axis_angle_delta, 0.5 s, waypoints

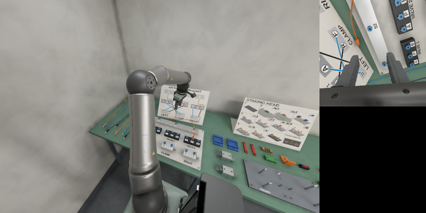R 87 -546 236, 8 -2 -100, 25 97 0, 45. Base. Head -67 39. Camera -33 72 729, 31 -71 -63, -92 -40 0

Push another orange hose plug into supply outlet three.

position: 5.5 -4.2 -4.3; rotation: -0.01 0.00 -1.00 16.9
